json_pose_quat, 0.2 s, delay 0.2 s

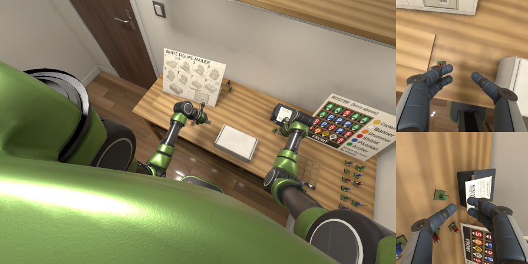R 660 -318 104, 64 -6 -77, 76 -7 64, 20, tips 0 -19 146, 12 18 147, -12 18 147. L 494 161 118, 34 0 -94, 1 -100 0, 34, tips 0 26 146, 12 -25 147, -12 -25 147. Base. Head 22 67. Camera 87 22 948, 36 15 -92, 37 -93 0
{"right": {"position": [0.660, -0.318, 0.104], "rotation": [0.253, 0.696, 0.632, 0.230], "gripper": 0.020, "thumb": [0.000, -0.019, 0.146], "index": [0.012, 0.018, 0.147], "middle": [-0.012, 0.018, 0.147]}, "left": {"position": [0.494, 0.161, 0.118], "rotation": [0.001, -0.985, -0.007, -0.175], "gripper": 0.034, "thumb": [0.000, 0.026, 0.146], "index": [0.012, -0.025, 0.147], "middle": [-0.012, -0.025, 0.147]}, "base": [0.000, 0.000, 0.000], "head": [0.384, 1.168]}

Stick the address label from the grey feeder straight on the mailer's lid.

{"right": {"position": [0.678, -0.320, 0.088], "rotation": [0.254, 0.702, 0.626, 0.227]}, "left": {"position": [0.495, 0.161, 0.118]}}
